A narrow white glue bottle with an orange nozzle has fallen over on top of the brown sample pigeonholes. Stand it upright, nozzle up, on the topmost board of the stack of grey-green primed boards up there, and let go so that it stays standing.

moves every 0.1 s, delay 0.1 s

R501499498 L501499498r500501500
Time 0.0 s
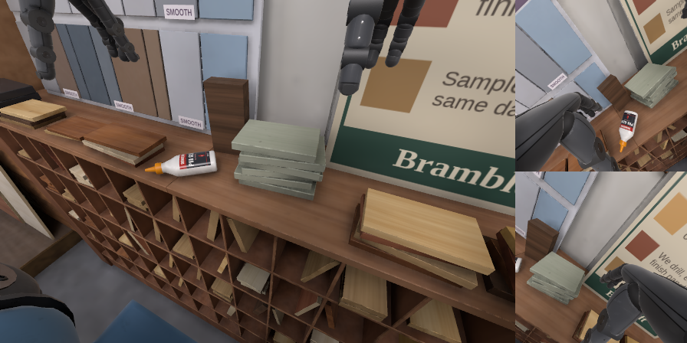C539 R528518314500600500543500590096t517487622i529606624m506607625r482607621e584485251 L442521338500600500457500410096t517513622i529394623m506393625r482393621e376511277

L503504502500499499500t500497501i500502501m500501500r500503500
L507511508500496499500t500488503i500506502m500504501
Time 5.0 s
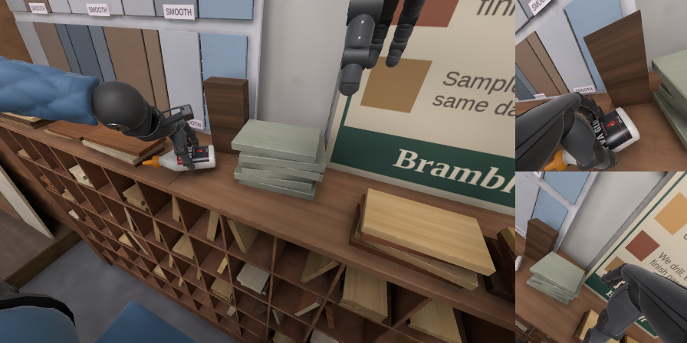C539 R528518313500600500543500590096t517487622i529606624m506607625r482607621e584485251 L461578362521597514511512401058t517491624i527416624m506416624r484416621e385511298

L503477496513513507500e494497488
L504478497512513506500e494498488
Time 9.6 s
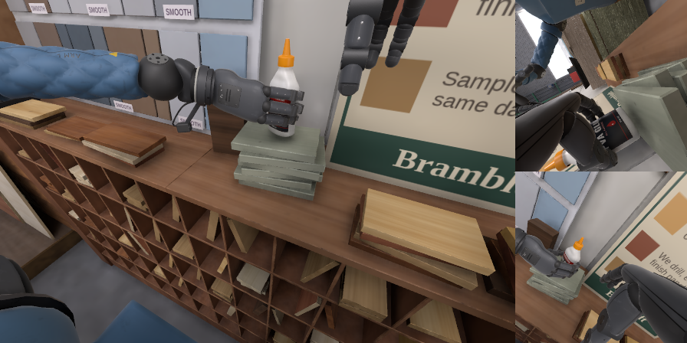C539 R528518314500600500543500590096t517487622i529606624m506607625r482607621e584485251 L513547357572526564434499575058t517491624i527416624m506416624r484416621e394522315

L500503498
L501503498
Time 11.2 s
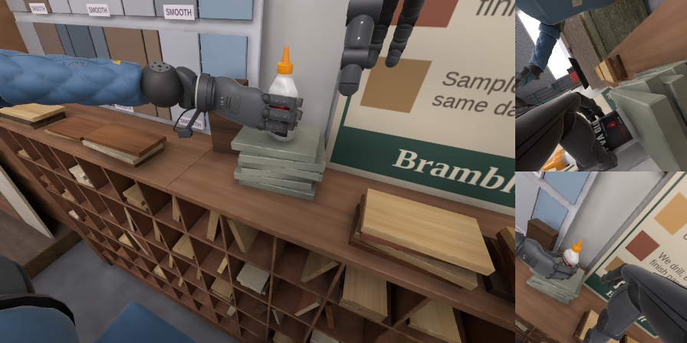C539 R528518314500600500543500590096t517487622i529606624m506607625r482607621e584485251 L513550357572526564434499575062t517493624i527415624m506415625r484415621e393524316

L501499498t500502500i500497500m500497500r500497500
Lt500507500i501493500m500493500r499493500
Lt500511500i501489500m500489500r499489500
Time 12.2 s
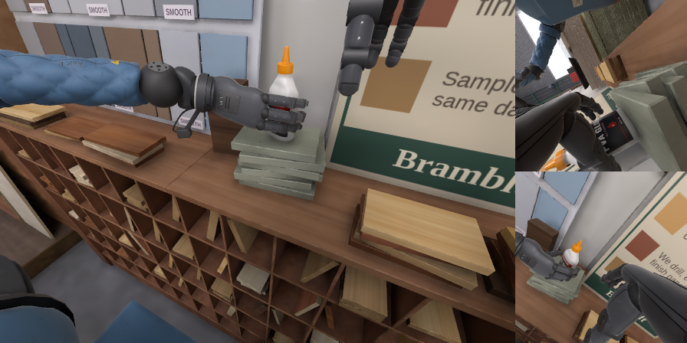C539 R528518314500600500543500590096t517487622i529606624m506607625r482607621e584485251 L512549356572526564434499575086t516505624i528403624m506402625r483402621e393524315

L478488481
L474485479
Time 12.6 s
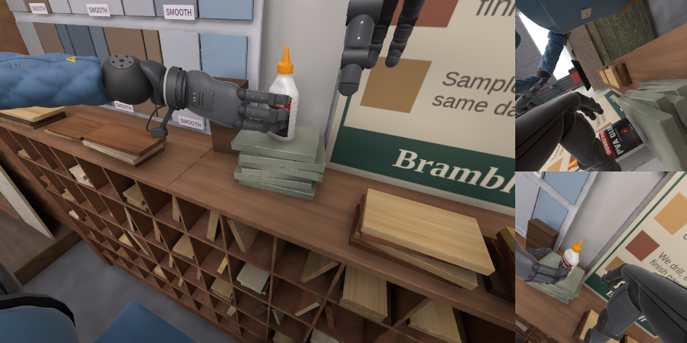C539 R528518313500600500543500590096t517487622i529606624m506607625r482607621e584485251 L502544349572525564434499575086t516505624i528403624m506402625r483402621e385524306

L481484489e485517485
L487488493e491513491
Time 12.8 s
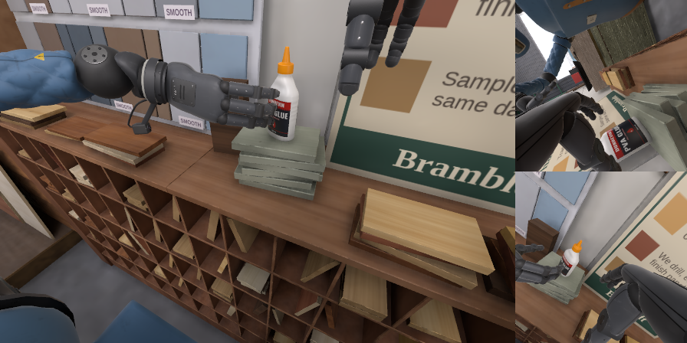C539 R528518314500600500543500590096t517487622i529606624m506607625r482607621e584485251 L497541346573525564434499575086t516505624i528403624m506402625r483402621e380527302

L494493496500500501500
hold
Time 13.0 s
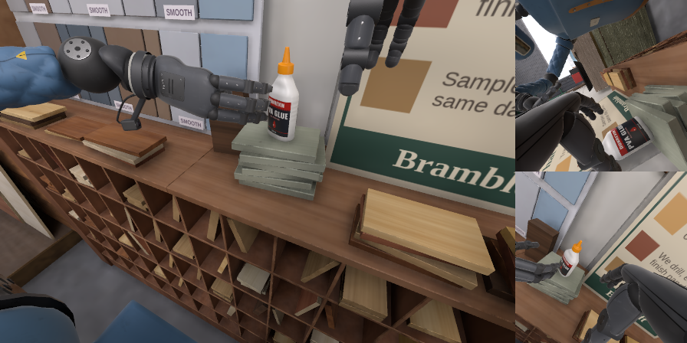C539 R528518314500600500543500590096t517487622i529606624m506607625r482607621e584485251 L495539345572525564434499575086t516505624i528403624m506402625r483402621e378531299

hold
hold
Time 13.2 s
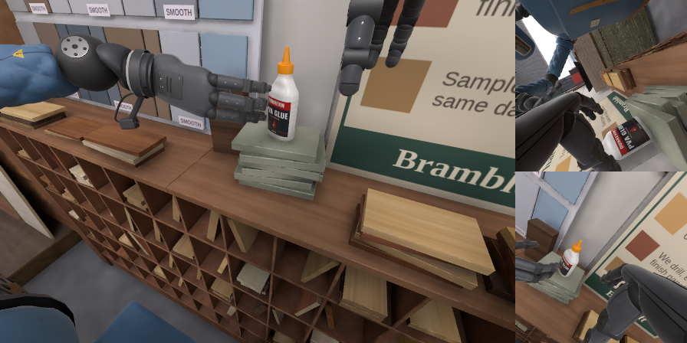C539 R528518314500600500543500590096t517487622i529606624m506607625r482607621e584485251 L495539345572526564434499575086t516505624i528403624m506402625r483402621e378530299

hold
hold
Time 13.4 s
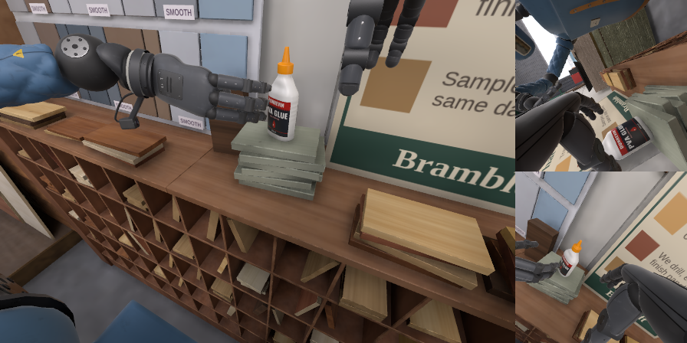C539 R528518314500600500543500590096t517487622i529606624m506607625r482607621e584485251 L495539345572526564434499575086t516505624i528403624m506402625r483402621e378530299

hold
hold
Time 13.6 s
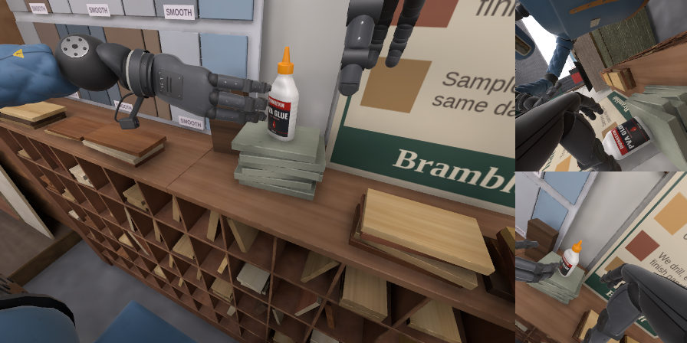C539 R528518314500600500543500590096t517487622i529606624m506607625r482607621e584485251 L495539345572526564434499575086t516505624i528403624m506402625r483402621e378530299

hold
hold
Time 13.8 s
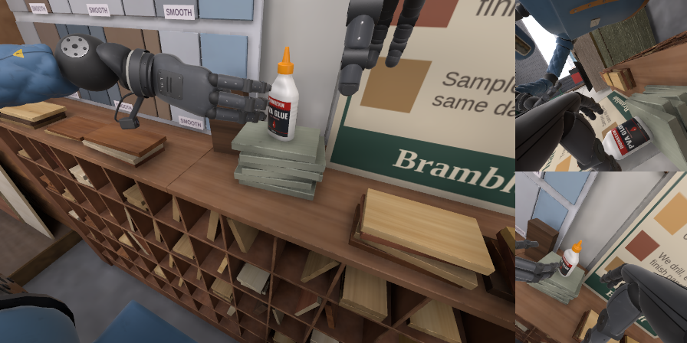C539 R528518314500600500543500590096t517487622i529606624m506607625r482607621e584485251 L495539345572526564434499575086t516505624i528403624m506402625r483402621e378530299

hold
L500499498
done
